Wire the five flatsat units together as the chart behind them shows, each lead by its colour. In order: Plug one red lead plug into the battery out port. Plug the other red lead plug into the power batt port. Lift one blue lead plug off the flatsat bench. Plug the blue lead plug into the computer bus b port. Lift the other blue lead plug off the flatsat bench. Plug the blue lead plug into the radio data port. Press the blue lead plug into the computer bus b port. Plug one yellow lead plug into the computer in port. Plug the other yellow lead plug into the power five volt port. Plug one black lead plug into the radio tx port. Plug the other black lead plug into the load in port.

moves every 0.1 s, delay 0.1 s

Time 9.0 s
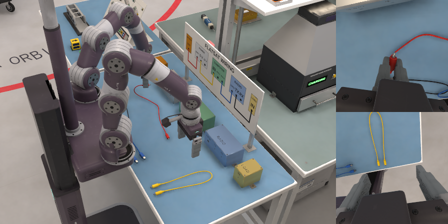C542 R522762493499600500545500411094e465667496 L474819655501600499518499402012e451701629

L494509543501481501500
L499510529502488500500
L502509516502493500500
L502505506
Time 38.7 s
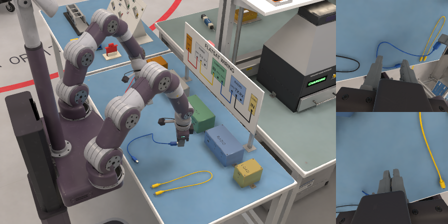C542 R518812544497599516512517402007e492696509 L483797589523585453540447425037e440690590

R483495540531482506500 L529499457486499490500
R479494543533482509500 L524505462489499492503
R481494538529484509500 L518508471493499495500
R487494527522488508500 L510508482
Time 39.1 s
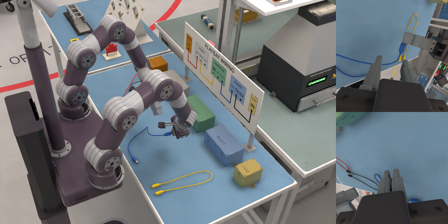C542 R510811561477582553531557424007e494703507 L494798572532572439534431436040e448695588

R491496515513493506500 L504506491499500499500
R495498506
R498499501502500501500 L499500499
R499499499501500500500
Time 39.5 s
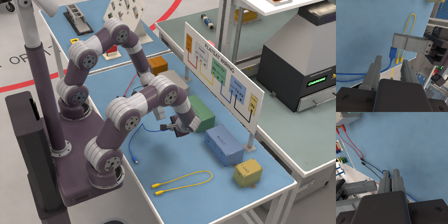C542 R507809567467571562533570437007e498709508 L496801569533571438533430437040e451698587

hold
hold
L502504493500500500496
L503510487
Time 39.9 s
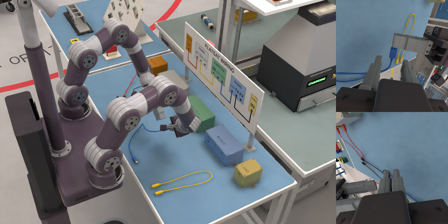C542 R507810567467571563533571437007e498709508 L496801569533571438533429437040e451698587

L504514483
L505514483
L506513485
L505510489
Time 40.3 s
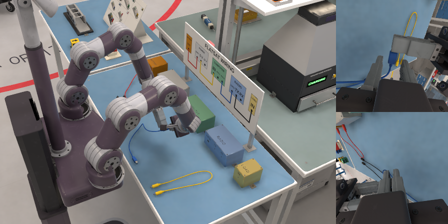C542 R507810567467571563533571437007e498709508 L498807562533571438533430437036e455702585

L502505494
L500501497
hold
hold
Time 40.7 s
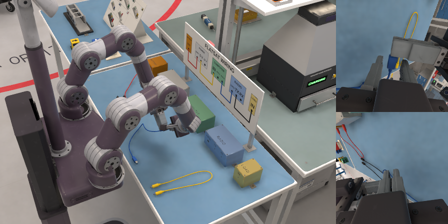C542 R507810567467571563533571437007e498709508 L499809560533571438533429437036e457704584

L499499500500500500464
hold
hold
hold
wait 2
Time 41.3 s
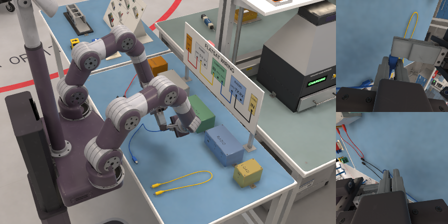C542 R507810567467571563533571437007e498709508 L499809560533571438533429437015e457704584

hold
hold
R499499499500500500525
hold
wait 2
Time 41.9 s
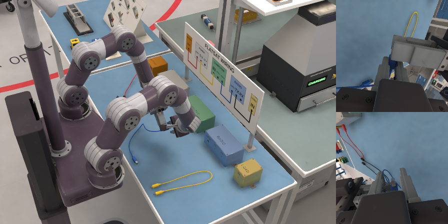C542 R507809567467571563533571437032e498709508 L499809560533571438533429437015e457704584

R501496497
R503491492
R508484481499500499500 L502502502502500501500
R512479468496500498500 L506505506507500504500
R516480455491500495500 L512511514515500508500
